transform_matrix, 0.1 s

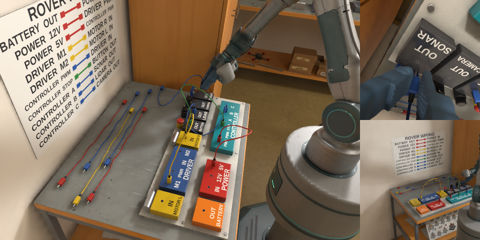R 505 -294 81, 47 21 -86, -31 95 6, 11. Base. Camera 391 710 726, 16 -75 -65, -97 -25 5
matrix: -0.827 -0.312 0.467 0.505 -0.242 0.948 0.206 -0.294 -0.507 0.057 -0.860 0.081; gripper: 0.011
base: 0.000 0.000 0.000

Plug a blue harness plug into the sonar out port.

matrix: -0.833 -0.309 0.460 0.505 -0.240 0.949 0.204 -0.295 -0.499 0.060 -0.864 0.074; gripper: 0.000
